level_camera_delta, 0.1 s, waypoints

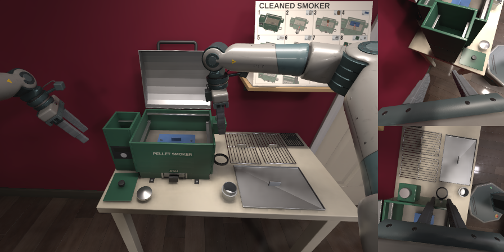R 122 376 540, 16 99 0, -4 0 -100, 35. L -428 426 567, 38 91 20, 47 0 -88, 70. Base. Head -18 34. Camera 607, 0 56 83, 100 0 0

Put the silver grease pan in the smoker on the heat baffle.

R558533478499500502500 L500500500500500500500 B499499500 E501500
